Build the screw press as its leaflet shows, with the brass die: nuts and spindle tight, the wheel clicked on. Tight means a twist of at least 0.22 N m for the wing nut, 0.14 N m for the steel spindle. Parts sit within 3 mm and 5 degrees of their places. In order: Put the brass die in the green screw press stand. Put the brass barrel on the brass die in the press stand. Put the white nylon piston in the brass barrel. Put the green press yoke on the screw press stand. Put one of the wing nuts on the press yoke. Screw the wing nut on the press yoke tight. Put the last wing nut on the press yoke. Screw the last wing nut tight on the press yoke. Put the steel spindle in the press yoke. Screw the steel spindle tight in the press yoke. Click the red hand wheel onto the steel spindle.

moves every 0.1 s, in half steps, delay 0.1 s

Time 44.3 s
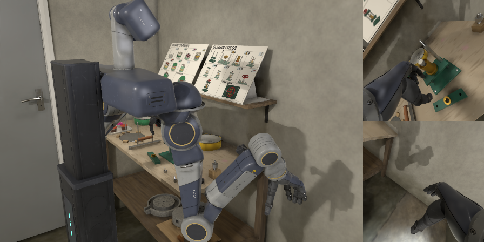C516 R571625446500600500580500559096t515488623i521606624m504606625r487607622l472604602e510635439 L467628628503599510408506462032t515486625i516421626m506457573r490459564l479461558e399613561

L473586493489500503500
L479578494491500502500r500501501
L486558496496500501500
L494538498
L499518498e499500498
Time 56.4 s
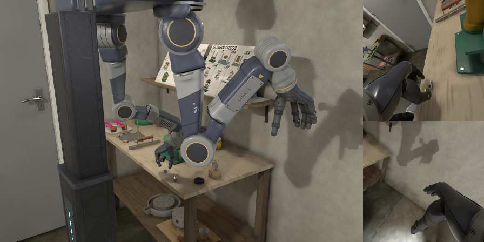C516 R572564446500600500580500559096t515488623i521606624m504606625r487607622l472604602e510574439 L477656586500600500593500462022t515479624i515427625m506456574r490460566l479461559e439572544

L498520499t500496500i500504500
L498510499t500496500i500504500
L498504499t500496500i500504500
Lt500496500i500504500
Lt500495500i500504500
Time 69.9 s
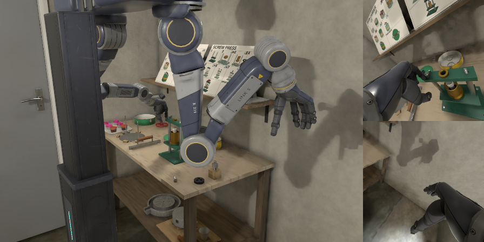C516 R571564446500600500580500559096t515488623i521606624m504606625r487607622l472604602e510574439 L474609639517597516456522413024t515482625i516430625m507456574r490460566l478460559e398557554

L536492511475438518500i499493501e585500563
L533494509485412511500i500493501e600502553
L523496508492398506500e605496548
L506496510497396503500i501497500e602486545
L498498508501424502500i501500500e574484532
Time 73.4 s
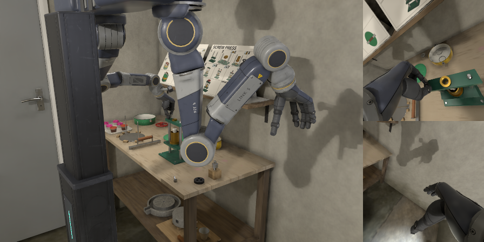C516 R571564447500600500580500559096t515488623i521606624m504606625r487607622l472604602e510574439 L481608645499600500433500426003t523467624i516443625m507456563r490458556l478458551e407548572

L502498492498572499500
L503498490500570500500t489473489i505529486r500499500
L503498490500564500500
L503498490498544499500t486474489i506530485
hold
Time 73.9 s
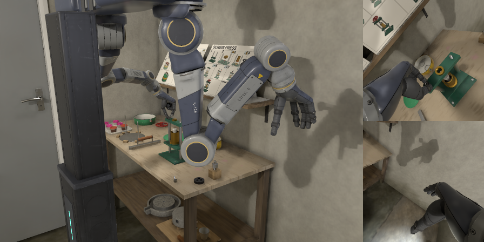C516 R571564447500600500580500559096t515488623i521606624m504606625r487607622l472604602e510574439 L481608645500600501402500478002t526465624i516442626m507455562r490457556l478458551e413543579

Lt485474489i506530485
Lt484474489
Lt486477491i505527488
L501496490499490502500t494491497i502512496e490498497
L501494490499472502500t500501500i500499500e476502488
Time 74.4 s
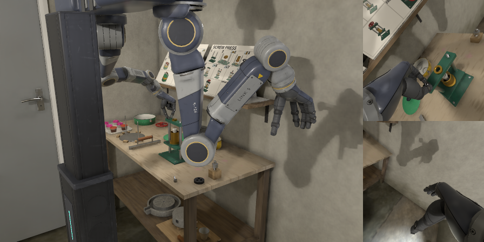C516 R571564447500600500580500559096t515488623i521606624m504606625r487607622l472604602e510574439 L481608645500600500401500483002t526466624i516442626m507455562r490457556l478458551e414542580

L500490492498464499500t501501500i500498500e475504485
L500482492498464499500t501502500i500497500
L501470490500476500500t501503500i500497500
L499460487500492500500t496510500i499489499m500501504r500501502l501502502
L499466463498506499500t493509500i500489498r500502506l501502503
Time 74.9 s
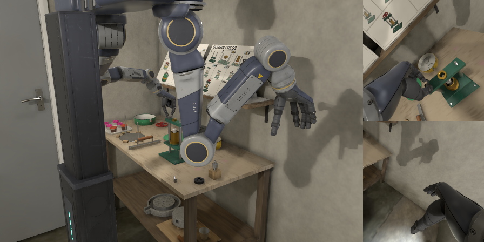C516 R571564446500600500580500559096t515488623i521606624m504606625r487607622l472604602e510574439 L481604644500600500410500457009t526470624i515437626m507455562r490457556l478458551e407543577

L497480433495514497500t492506500i500492499m499501508r500501505l500502506
L496500410493518496500t494502500i500498500m499501507r500501503l500501505e464516464
L498518402493520496500t496501500i500501501m500500506r500500502e469522461
L501530401492520498500m500500502r500500502e480528458
L506538404492520498500m500500502r500500502l501500502e488530458
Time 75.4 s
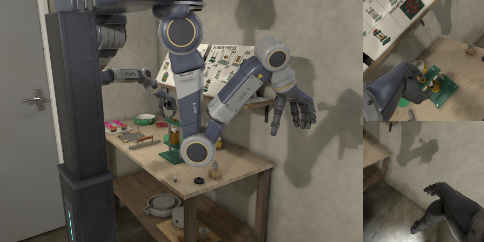C516 R571564446500600500580500559096t515488623i521606624m504606625r487607622l472604602e510574439 L481603623502600495404501471020t516477624i515428625m506457572r490459562l478461558e399546569

L509546409492520498500t499500500r500500502e495528462
L510552412492520498500r500500502e499528465
L510554414492520500500
L512556414492520500500r500501501
L513558417494520500500r500501501
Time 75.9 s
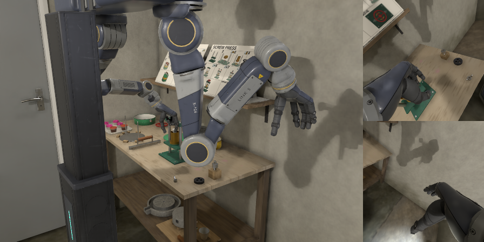C516 R571564446500600500580500559096t515488623i521606624m504606625r487607622l472604602e510574439 L484617598502599488401501489020t515478624i515428626m506457574r490459565l479461560e397554558

L513560419494518500500
L515562419492518500500
L514564421492518500500e520518487
L514566423494518500500
L513566425493518502500
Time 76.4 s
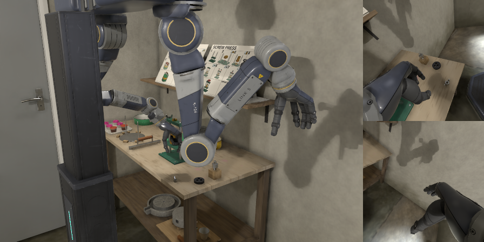C516 R572564446500600500580500559096t515488623i521606624m504606625r487607622l472604602e510574439 L488635576499598481400500507020t515478624i515428626m506457574r490460566l479461560e401561551

L513566433493516502500
L510566445496514501500
L505556464496508499500
L503542482498504499500
L500524494
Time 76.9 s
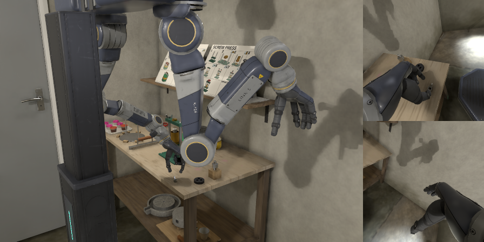C516 R572564446500600500580500559096t515488623i521606624m504606625r487607622l472604602e510574439 L490652562495597476402500519020t515478624i515428626m506457574r490460566l479461560e410566547

hold
hold
hold
hold
L498512499t500495500i500506500
L500524500
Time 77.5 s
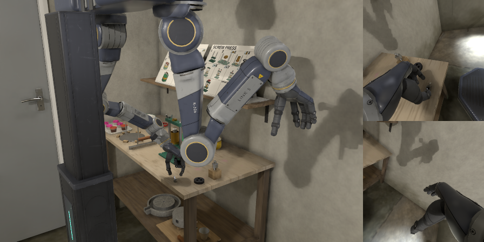C516 R571564446500600500580500559096t515488623i521606624m504606625r487607622l472604602e510574439 L491654561495597476402500520020t515477624i515428626m506457574r490460566l479461560e411567546

L501530498i500506500
L499530498t500496500i500506500
L499520498t499496500i500506500
L498510499i500506500
L498504499t500496500i501507500
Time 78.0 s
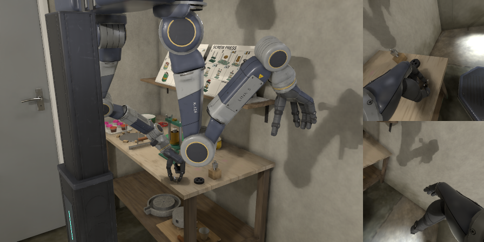C516 R572564446500600500580500559096t515488623i521606624m504606625r487607622l472604602e510574439 L491661561495597476402500520008t515470624i515438626m506457574r490460566l479461560e416568546

Lt500496500i501506500
Lt500499500i500503499
Lt501495498i501506497r500500499
Lt501491497i501510496m500500497r500500497l500500498
Lt501488496i502512496
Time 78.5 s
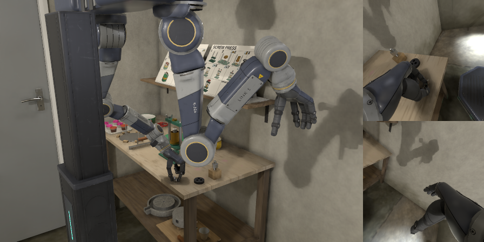C516 R572564446500600500580500559096t515488623i521606624m504606625r487607622l472604602e510574439 L491662561495597476402500520005t515469624i516442625m506457574r490460565l479461559e416569546

L500496500i502511497m500500497r500500497l501500497
L499478502500498500500m500500497r500500497
L498454506500492500500t502489497i502511496m500500497l501499497e468492498
L497436520500472500500m500500497r500500497e449486491
L497426536500452500500e435474502
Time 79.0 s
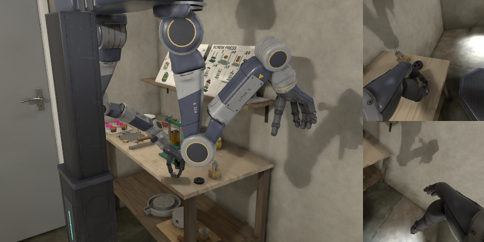C516 R572564446500600500580500559096t515488623i521606624m504606625r487607622l472604602e510574439 L491655563496597476401500514004t514468624i516442626m506456569r490460561l479460555e413568546

L499426545500440500500m500500497r500499497l500500498e432460522
L498434547500436500500e441456530
L499444543498438499500e460474504
L500452539498442499500m500500497r499499498l500499498e477494477
L503454538500444500500e483494487
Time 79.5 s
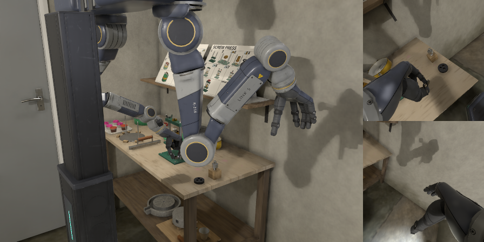C516 R571564447500600500580500559096t515488623i521606624m504606625r487607622l472604602e510574439 L491637575509597478409500459004t515468624i516442626m506456565r490459558l479460553e397559548

L501454537500446500500e484488504
L500456539501446498500m500499499r500498499l500499499e490490508
L500454541500442500500e499500502
L501448546500436500500e513514491
L502446550500432500500e529526483
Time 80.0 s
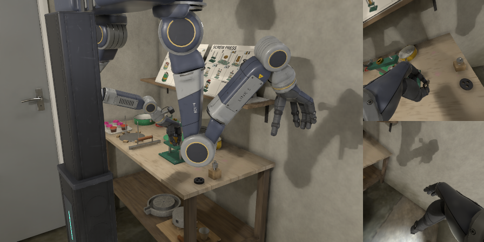C516 R571564446500600500580500559096t515488623i521606624m504606625r487607622l472604602e510574439 L492624587519597486442500418004t515468624i516442626m506455563r490457556l478458551e394557547

L502448550500430500500e541528492
L502450548502430501500e549524511
L503450550502430501500e562526516
L503454552500430500500e581534507
L503460550500432500500e590530511
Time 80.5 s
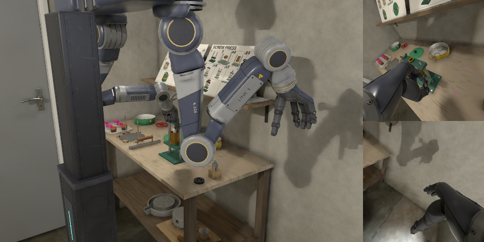C516 R572564446500600500580500559096t515488623i521606624m504606625r487607622l472604602e510574439 L493610602524597502504501400004t515468624i516442625m506455563r490457556l478458551e405564547

L502466548499432502500t503489497e586512537
L504468547499434502500e582494556
L508474548500438500500e579482562
L509482546498442499500e573474560
L507496535498456499500e557476544
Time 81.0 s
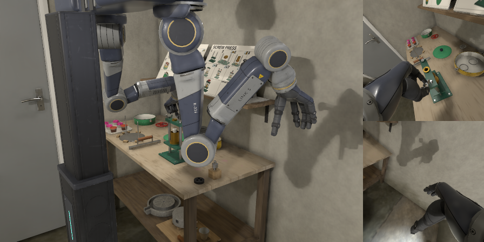C516 R572564446500600500580500559096t515488623i521606624m504606625r487607622l472604602e510574439 L495601616519597515561500421004t516468624i516442625m506455563r490457556l478458551e427566558

L505512522500472500500e536486522
L500512508e516494508
L498504499
L499500498501500498500
hold
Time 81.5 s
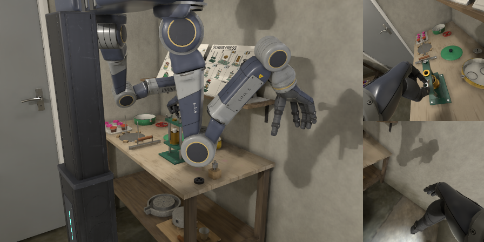C516 R571564446500600500580500559096t515488623i521606624m504606625r487607622l472604602e510574439 L496603621516597518575500433004t516468624i516442625m506455563r490457556l478458551e436562564

L498500499
L498502499
L498504499
L498506499
L498508499
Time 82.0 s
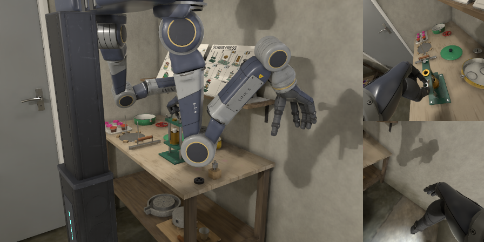C516 R572564446500600500580500559096t515488623i521606624m504606625r487607622l472604602e510574439 L496604621516597518575500434004t516468624i516442625m506455563r490457556l478458551e436562563

L498510499
L499510498
L499510498
L498508499
L498504499500520500500
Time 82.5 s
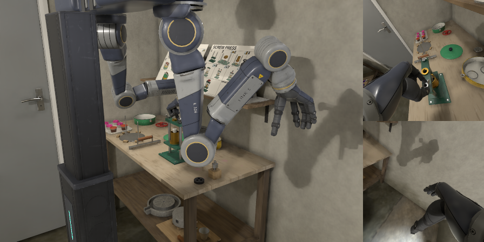C516 R572564446500600500580500559096t515488623i521606624m504606625r487607622l472604602e510574439 L496607621516597518575500434004t516468624i516442625m506455563r490457556l478458551e436563563

L498502501500546500500e455510484
L498500501500568500500
L499500504500580500500e430508467
L499500502500578500500
L499500502501566498500t498489497e446496486
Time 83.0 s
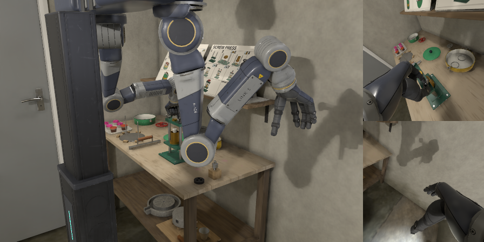C516 R571564446500600500580500559096t515488623i521606624m504606625r487607622l472604602e510574439 L496607621523597507529500404005t518468624i516443625m506455563r490457556l478458551e424565557

L498500499501542498500
hold
hold
Lt497491497i501509497
Lt498494498i501506498
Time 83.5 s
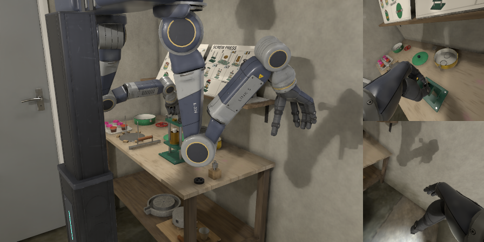C516 R572564446500600500580500559096t515488623i521606624m504606625r487607622l472604602e510574439 L496607621524597501504500400004t518468624i516442625m506455563r490457556l478458551e416565555

L497502495507500504500t499497499i500503499
L499504489518500509500t500501500i501500500
L500506484526500513500t500502500i500499500
L501506480529498514500t500504500i500498499
L501506480530498512500t500505500i499498499e509512473
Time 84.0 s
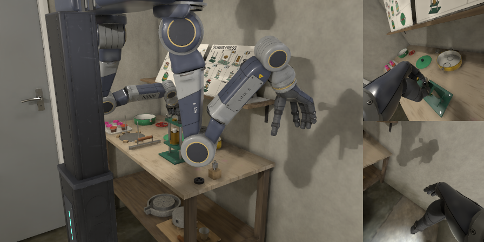C516 R571564446500600500580500559096t515488623i521606624m504606625r487607622l472604602e510574439 L496608620517597515504515401007t518469624i516438626m506455563r490457556l478458551e417567552

L503508482526498511500t498514501i499491499m500501504r500501504l500501503
L511508482517498506500t497522502i499487499
L523508481t496526502i500487499m500502508r500502507l501502506
L524506479t497519501m500501507l500501504
L519500474t499500500m500500506r500499503l500500503
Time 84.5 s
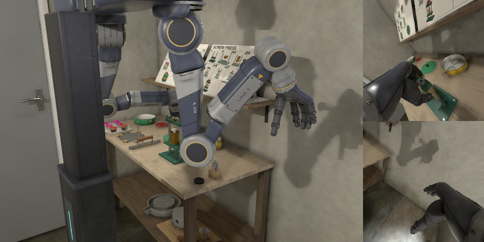C516 R571564446500600500580500559096t515488623i521606624m504606625r487607622l472604602e510574439 L499609617511594531504531405035t515488625i514420625m506457569r490459562l478460556e420569547

L508498469t500493500i501502500r500500502l500500502
L496498468i501504500m500499502r500500502
L483498471i501507500r500501503e486506476
L473498478i500508500r500501501l501500501e478502480
L465498491i499509500r500501501
